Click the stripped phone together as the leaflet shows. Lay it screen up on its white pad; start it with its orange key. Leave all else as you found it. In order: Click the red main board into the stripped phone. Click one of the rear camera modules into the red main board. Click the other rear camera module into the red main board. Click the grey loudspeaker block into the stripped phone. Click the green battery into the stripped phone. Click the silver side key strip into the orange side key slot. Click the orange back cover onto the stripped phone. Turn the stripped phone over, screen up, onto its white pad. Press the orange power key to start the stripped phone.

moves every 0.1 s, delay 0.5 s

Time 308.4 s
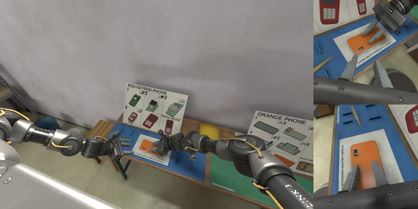C544 R491687350432569524533500594031e571599296 L464668337564570531543500410037e368582315

R514507496
R508505497
hold
hold
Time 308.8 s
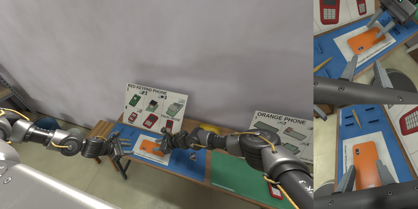C544 R496681349433570524534499594055e579593299 L464668337564570531543500410037e368582315

hold
R500504500
R500509499500500499500
R500513497
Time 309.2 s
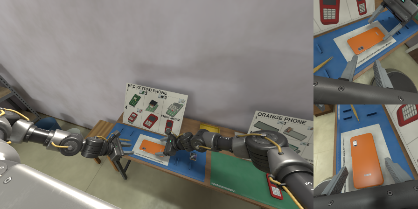C544 R501683347433570524534500594087e583594297 L464668337564570531543500410037e368582315

R499513497
R499511498
R500507500
hold
R500501500
